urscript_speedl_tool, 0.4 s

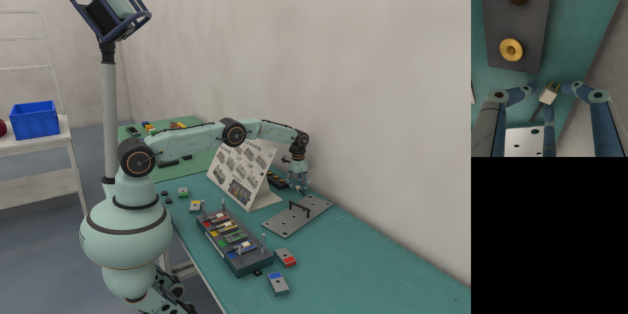R 291 745 1375, 7 100 4, 98 -7 20, 45, tips 0 -30 147, 27 15 146, -26 15 146. Base. Camera 765, -1 39 92, 100 2 0

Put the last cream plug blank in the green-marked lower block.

speedl(in_tool([0.000, 0.001, 0.001, 0.00, 0.00, 0.00]), a=5)
rq_move(207)
set_thumb([0.000, 0.030, 0.000])
set_index([-0.025, -0.015, 0.000])
set_middle([0.025, -0.015, 0.000])
set_base([0.000, 0.000, 0.000])
